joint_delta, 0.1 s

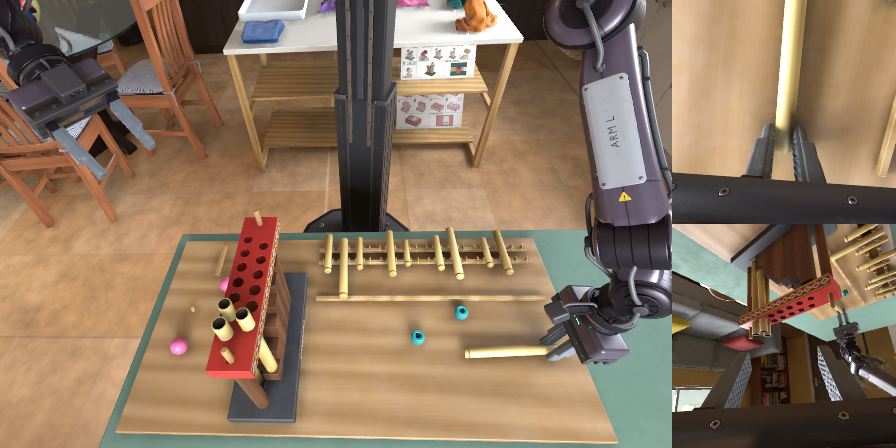R joints 97 54 -109 93 -31 29 67, 583 -119 370, 20 74 -64, -97 26 0, 64. L joints 59 43 -126 26 -28 41 -144, 477 543 26, 7 -16 -99, -92 -39 0, 16. Torso joints 910. Base. Camera 831 310 662, -59 -28 -76, -37 93 -5

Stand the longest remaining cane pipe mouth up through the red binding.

L508508501515495493496484 B500500500
